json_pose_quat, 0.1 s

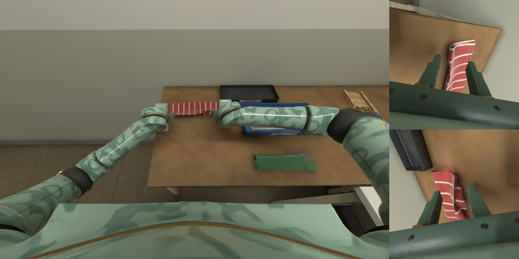R 547 -123 52, 67 -1 -74, -74 -2 -67, 44. L 527 132 52, 67 1 -74, 74 0 67, 44. Base. Head 0 58. Camera 140 0 546, 53 0 -85, 0 -100 0
{"right": {"position": [0.547, -0.123, 0.052], "rotation": [0.249, -0.666, 0.653, -0.260], "gripper": 0.044}, "left": {"position": [0.527, 0.132, 0.052], "rotation": [0.252, 0.660, 0.660, 0.257], "gripper": 0.044}, "base": [0.000, 0.000, 0.000], "head": [0.002, 1.012]}

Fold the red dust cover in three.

{"right": {"position": [0.558, -0.124, 0.052], "rotation": [0.209, -0.681, 0.667, -0.219]}, "left": {"position": [0.534, 0.132, 0.051], "rotation": [0.211, 0.674, 0.674, 0.216]}, "head": [0.003, 1.012]}
